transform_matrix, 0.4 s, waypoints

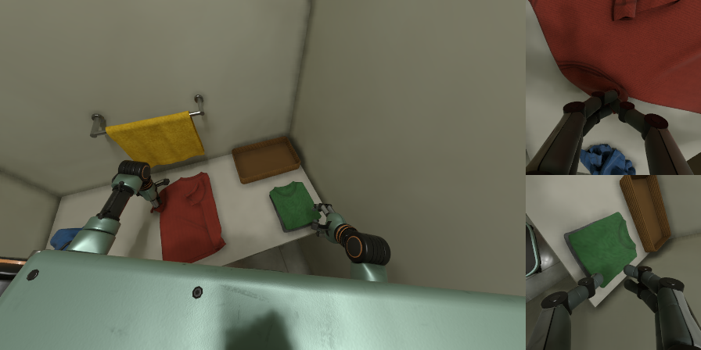R 359 -170 173, 60 25 -76, 80 -8 60, 28, tips 0 -23 145, 12 22 146, -12 22 146. L 400 507 65, -8 16 -98, -79 -61 -3, 0, tips 0 4 145, 12 -2 147, -12 -8 147. Base. Head 5 57. Camera 121 8 790, 54 5 -84, 9 -100 0
right matrix: -0.086 0.799 0.595 0.359 0.965 -0.081 0.248 -0.170 0.246 0.596 -0.764 0.173; gripper: 0.028; thumb: 0.000 -0.023 0.145; index: 0.012 0.022 0.146; middle: -0.012 0.022 0.146
left matrix: 0.604 -0.793 -0.079 0.400 -0.778 -0.609 0.156 0.507 -0.172 -0.033 -0.985 0.065; gripper: 0.000; thumb: 0.000 0.004 0.145; index: 0.012 -0.002 0.147; middle: -0.012 -0.008 0.147
base: 0.000 0.000 0.000
head: 0.087 0.995

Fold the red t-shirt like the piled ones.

right matrix: -0.093 0.797 0.597 0.359 0.964 -0.077 0.253 -0.169 0.248 0.599 -0.761 0.173; thumb: 0.000 -0.023 0.146
left matrix: 0.605 -0.793 -0.079 0.401 -0.778 -0.609 0.157 0.507 -0.172 -0.033 -0.984 0.065; thumb: 0.000 -0.023 0.126; index: 0.012 0.021 0.132; middle: -0.012 0.017 0.134
base: 0.000 0.001 0.000
